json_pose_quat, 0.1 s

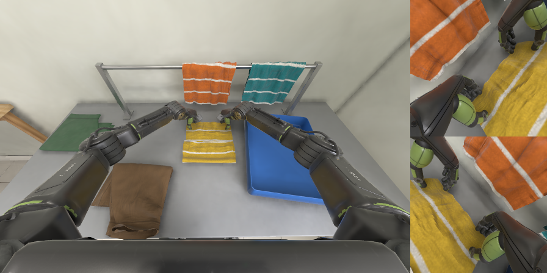R 647 -112 17, 1 2 -100, 94 34 2, 40, tips 15 19 125, 21 74 126, 4 74 125, -12 75 122, -28 77 109. L 649 74 16, 2 -1 -100, -94 35 -2, 39, tips 15 -20 124, 21 -74 126, 4 -74 125, -12 -74 121, -28 -77 109. Base. Head 0 52. Camera 100 0 612, 61 0 -79, 0 -100 0
{"right": {"position": [0.647, -0.112, 0.017], "rotation": [0.000, -0.576, -0.818, -0.011], "gripper": 0.040, "thumb": [0.015, 0.019, 0.125], "index": [0.021, 0.074, 0.126], "middle": [0.004, 0.074, 0.125], "ring": [-0.012, 0.075, 0.122], "little": [-0.028, 0.077, 0.109]}, "left": {"position": [0.649, 0.074, 0.016], "rotation": [0.005, -0.570, 0.822, -0.008], "gripper": 0.039, "thumb": [0.015, -0.020, 0.124], "index": [0.021, -0.074, 0.126], "middle": [0.004, -0.074, 0.125], "ring": [-0.012, -0.074, 0.121], "little": [-0.028, -0.077, 0.109]}, "base": [0.000, 0.000, 0.000], "head": [0.000, 0.908]}

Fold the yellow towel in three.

{"right": {"position": [0.647, -0.112, 0.016], "rotation": [-0.001, -0.576, -0.818, -0.010], "thumb": [0.015, 0.020, 0.125], "index": [0.021, 0.075, 0.125], "ring": [-0.012, 0.074, 0.122], "little": [-0.027, 0.076, 0.109]}, "left": {"index": [0.022, -0.073, 0.126], "ring": [-0.012, -0.075, 0.121], "little": [-0.028, -0.076, 0.109]}}
